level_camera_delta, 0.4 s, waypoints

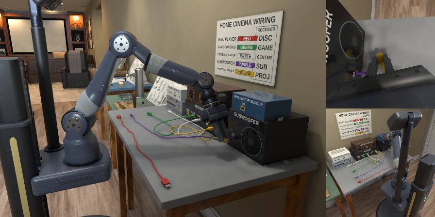R 224 343 832, 31 87 -39, -78 -1 -63, 20. Base. Camera 420, 0 26 96, 100 1 0

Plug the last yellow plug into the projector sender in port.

R499456504500450500480 B500500500
